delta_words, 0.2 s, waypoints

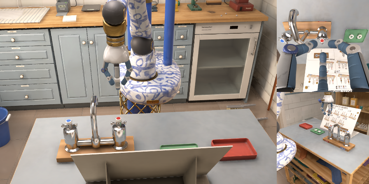R -78 500 910, 0 100 -1, 89 -1 -45, 28, tips 0 -23 147, 19 11 147, -19 11 147. Base. Camera 1616, 0 51 86, 100 1 0

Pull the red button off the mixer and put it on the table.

R right 1 down 37 near 17 ccw 1 tipleft 1 open 1t500500500i500500500m500500500 B500500500
